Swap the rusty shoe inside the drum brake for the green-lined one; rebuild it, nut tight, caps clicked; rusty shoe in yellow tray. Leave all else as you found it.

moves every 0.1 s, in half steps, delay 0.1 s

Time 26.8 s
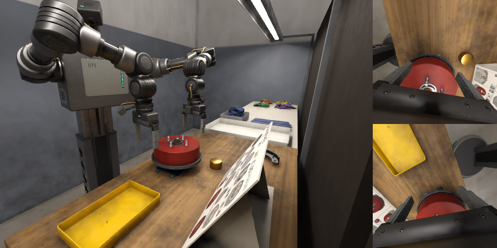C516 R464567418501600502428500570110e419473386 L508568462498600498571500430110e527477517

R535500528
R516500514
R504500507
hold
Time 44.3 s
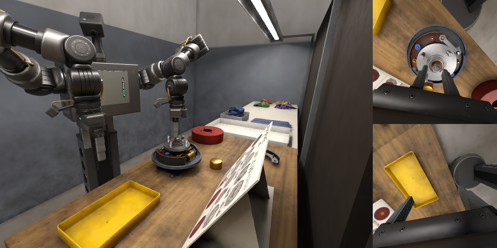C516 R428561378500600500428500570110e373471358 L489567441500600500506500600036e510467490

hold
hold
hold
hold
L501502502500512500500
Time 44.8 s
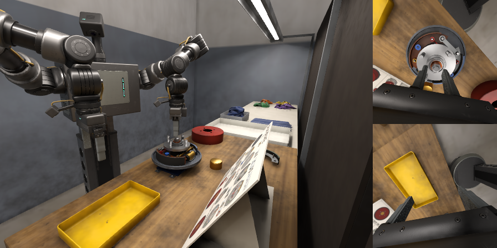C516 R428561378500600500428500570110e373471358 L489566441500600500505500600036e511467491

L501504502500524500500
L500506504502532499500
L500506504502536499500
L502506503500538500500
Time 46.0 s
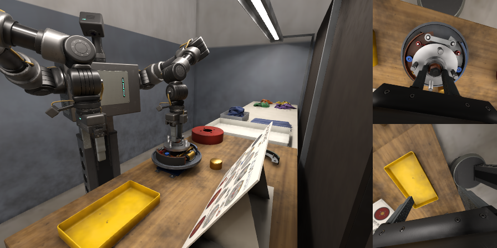C516 R428561378500600500428500570110e373471358 L489574442500600500551500586036e511470489

L501500502500500500464
hold
hold
hold
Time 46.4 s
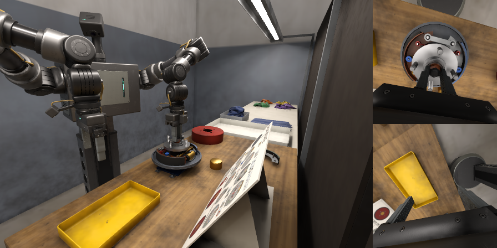C516 R428561378500600500428500570110e373471358 L489574442500600500552500586024e511470489

hold
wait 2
L500500500500454500500
L500500500500408500500e504506502
L500500500500384500500
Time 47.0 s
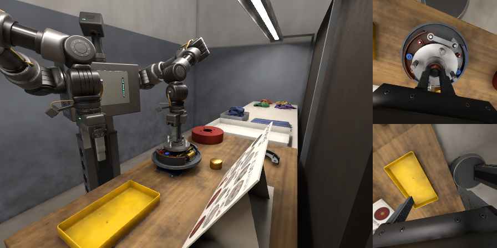C516 R428561378500600500428500570110e373471358 L489574442500600500514500599023e512471490

L500500500500384500500
L500500500500382500500
L500500500500382500500
L500500500500382500500e506510501
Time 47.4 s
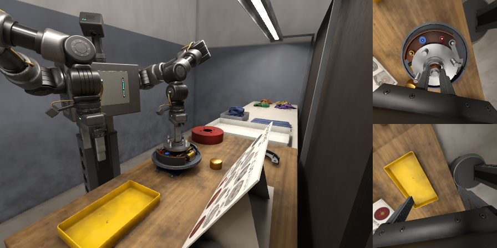C516 R428561378500600500428500570110e373471358 L489574442500600500437500578023e514474490

L500500500500382500500
L500500500500382500500
L500500500500382500500
L500500500502382499500e504510500
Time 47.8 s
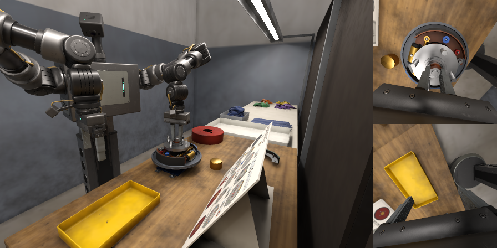C516 R428561378500600500428500570110e373471358 L489574442500600500401500517023e515477491

L500500500502382499500
L500500500500382500500
L500500500500382500500
L500500500502382499500e503510498
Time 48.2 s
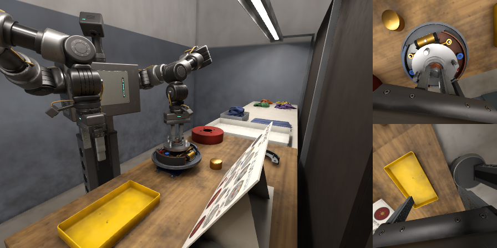C516 R428561378500600500428500570110e373471358 L489573442500600500420500440023e517480491

L500500500500382500500
L500500500500382500500
L500500500500382500500e497496499
L500500500500382500500e494486499
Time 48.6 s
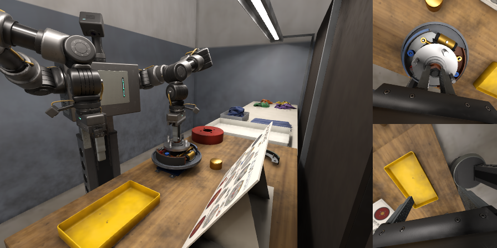C516 R428561379500600500428500570110e373471358 L489573442500600500500500400023e517481492

L500500500500382500500
L500500500500382500500
L500500500500382500500e502508499
L500500500500382500500e493488497
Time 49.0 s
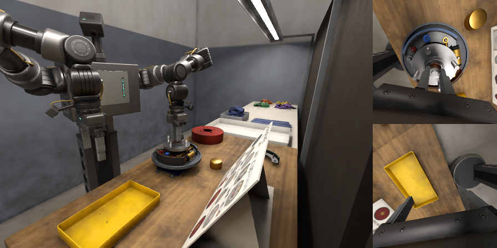C516 R428561378500600500428500570110e373471358 L489573442500600500566500425023e517482492

L500500500500382500500
L500500500500382500500e499498498
L500500500500382500500
L500500500500382500500
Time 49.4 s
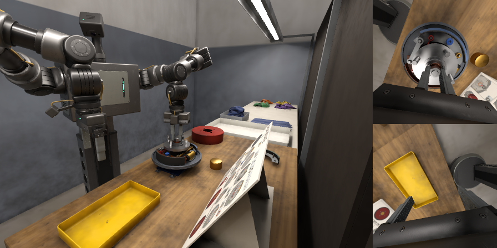C516 R428561378500600500428500570110e373471358 L489573442500600500600500498023e517481491

L500500500500390500500
L500500500500428500500e500502500
hold
hold
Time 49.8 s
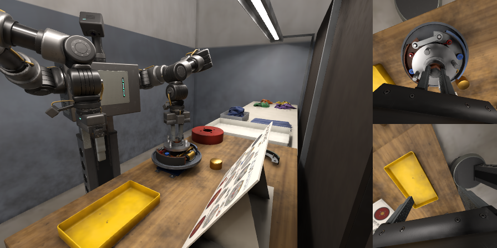C516 R428561378500600500428500570110e373471358 L489573442500600500588500548023e517482491

L500500500500500500500
hold
L500500500500500500513
hold
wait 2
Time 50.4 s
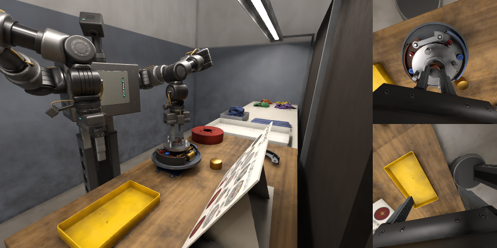C516 R428561378500600500428500570110e373471358 L489573442500600500588500548036e517482491

L500500500500524500500
L500500500500566500500
L500500500500600500500
L500500500500614500500
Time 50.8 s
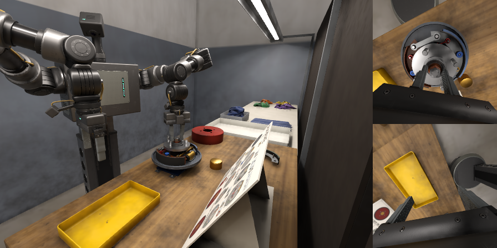C516 R428561378500600500428500570110e373471358 L489573442500600500598500521036e517482491

L500498500500616500500e494484499
L500498500500616500500
L500500500500616500500
L498500501500616500500e494488499
